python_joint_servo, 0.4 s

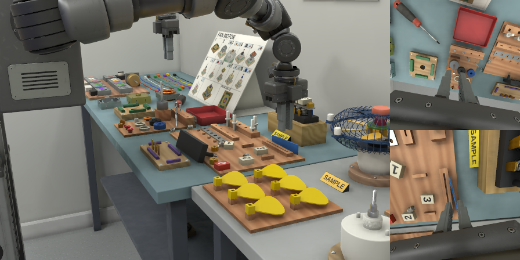R joints 100 -2 -129 55 -61 30 -129, 649 -99 926, 0 0 -100, 98 19 0, 13. L joints 132 48 -125 120 -74 22 -19, 450 350 1074, 0 0 -100, 8 -100 0, 17. Torso joints 748. Base. Camera 69 -1175 1274, 28 92 -28, 95 -30 -3
right.servo_j([1.752, -0.042, -2.256, 0.964, -1.072, 0.526, -2.256])
right.gripper.move(0.013)
left.servo_j([2.298, 0.833, -2.189, 2.087, -1.297, 0.384, -0.337])
left.gripper.move(0.017)
torso.move(0.748)
base.move(0.000, 0.000, 0.000)

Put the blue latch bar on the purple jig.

right.servo_j([1.737, -0.044, -2.260, 0.956, -1.063, 0.519, -2.257])
left.servo_j([2.297, 0.830, -2.188, 2.089, -1.297, 0.381, -0.333])
